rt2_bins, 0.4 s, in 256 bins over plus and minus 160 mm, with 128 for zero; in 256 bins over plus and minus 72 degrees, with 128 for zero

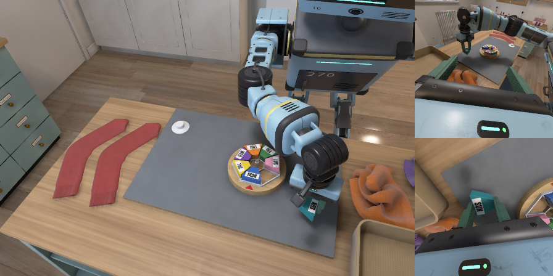R 671 -94 882, 0 1 -100, -29 -96 -1, 41. L 409 189 1072, 40 -88 -24, -91 -39 -12, 110. Base. Camera 1101 -201 1600, -64 -21 -74, -21 97 -9

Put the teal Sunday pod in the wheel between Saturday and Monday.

0 89 81 154 128 128 101 171 128 128 128 128 128 128 0 128 128 128
